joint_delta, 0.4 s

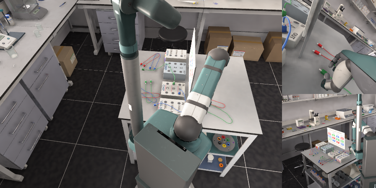R joints -11 62 118 -38 10, 518 112 21, 0 10 -99, 100 6 1, 12, tips 17 28 106, 17 66 108, 6 43 75. Torso joints 822. Base. Camera -366 -159 1173, 46 45 -76, 66 -75 -5

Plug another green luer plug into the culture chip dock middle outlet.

R502537485473566499t500500500i501500500m500500500 B500500500
